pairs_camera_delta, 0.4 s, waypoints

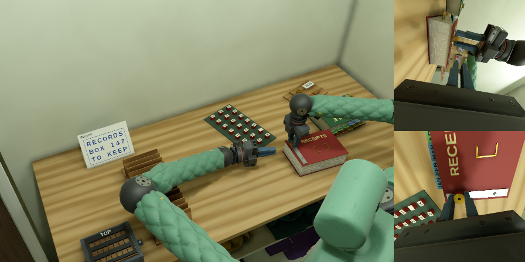R 403 46 1808, 1 72 70, 46 62 -64, 23. L 308 81 1756, 99 -12 11, -1 -72 -69, 7. Base. Camera 1388, -1 -72 -70

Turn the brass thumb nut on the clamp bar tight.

R: position x=+0 y=+0 z=+0 rotation rx=+0.0 ry=+11.6 rz=+11.3 grip=-23 | L: position x=+0 y=+0 z=+0 grip=+2 | base forward=+0 left=+0 turn_left=+0.0
